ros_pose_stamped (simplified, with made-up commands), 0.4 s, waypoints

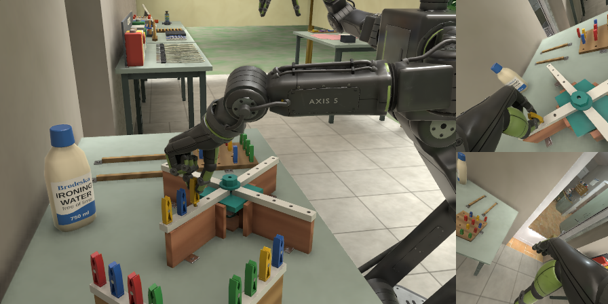R 352 -382 384, 0 0 -100, 100 0 0, 96, tips 15 -12 123, 21 106 124, 4 106 125, -13 107 122, -28 104 102. L 577 398 131, 6 -4 -100, -84 55 -7, 0, tips 15 -37 124, 16 -57 125, 6 -45 63, -10 -43 56, -22 -42 50. Base. Camera 506 1062 464, 1 -93 -38, -100 -1 0
right_pose: {position: {x: 0.3524, y: -0.3819, z: 0.3835}, orientation: {x: -0.707, y: -0.707, z: 0.001, w: 0.002}}
right_gripper: {position: 0.0960}
right_thumb: {thumb_x: 0.0149, thumb_y: -0.0121, thumb_z: 0.1231}
right_index: {index_x: 0.0211, index_y: 0.1057, index_z: 0.1242}
right_middle: {middle_x: 0.0039, middle_y: 0.1063, middle_z: 0.1253}
right_ring: {ring_x: -0.0125, ring_y: 0.1067, ring_z: 0.1216}
right_little: {little_x: -0.0282, little_y: 0.1044, little_z: 0.1022}
left_pose: {position: {x: 0.5768, y: 0.3976, z: 0.1309}, orientation: {x: -0.476, y: 0.879, z: -0.031, w: 0.016}}
left_gripper: {position: 0.0000}
left_thumb: {thumb_x: 0.0148, thumb_y: -0.0368, thumb_z: 0.1238}
left_index: {index_x: 0.0160, index_y: -0.0566, index_z: 0.1253}
left_middle: {middle_x: 0.0061, middle_y: -0.0452, middle_z: 0.0632}
left_ring: {ring_x: -0.0104, ring_y: -0.0426, ring_z: 0.0556}
left_little: {little_x: -0.0221, little_y: -0.0421, little_z: 0.0505}
base: {forward: 0.0000, left: 0.0000, turn_left: 0.000}

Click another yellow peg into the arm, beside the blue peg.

right_pose: {position: {x: 0.3525, y: -0.3823, z: 0.3833}, orientation: {x: -0.707, y: -0.707, z: 0.001, w: 0.002}}
right_thumb: {thumb_x: 0.0149, thumb_y: -0.0120, thumb_z: 0.1231}
left_pose: {position: {x: 0.5765, y: 0.3972, z: 0.1254}, orientation: {x: -0.476, y: 0.879, z: -0.030, w: 0.015}}
left_thumb: {thumb_x: 0.0177, thumb_y: -0.0540, thumb_z: 0.1175}
left_index: {index_x: 0.0190, index_y: -0.0384, index_z: 0.1177}
left_middle: {middle_x: 0.0060, middle_y: -0.0452, middle_z: 0.0631}
left_ring: {ring_x: -0.0106, ring_y: -0.0429, ring_z: 0.0554}
left_little: {little_x: -0.0217, little_y: -0.0421, little_z: 0.0503}
base: {forward: 0.0002, left: -0.0001, turn_left: -0.001}
